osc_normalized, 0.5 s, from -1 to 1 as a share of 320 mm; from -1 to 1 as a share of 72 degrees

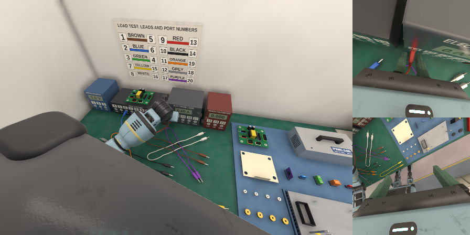R 377 -210 494, 0 0 -100, 0 -100 0, 110. L 553 304 51, 50 15 -85, 27 -96 -1, 24. Base. Head 28 47. Camera 117 37 616, 60 31 -73, 46 -89 0

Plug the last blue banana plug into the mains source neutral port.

[0.000, 0.000, 0.000, 0.000, 0.000, 0.000, -1.00, -0.042, 0.006, 0.053, 0.000, 0.001, -0.034, 0.57, 0.000, 0.000, 0.000, 0.000, 0.000]
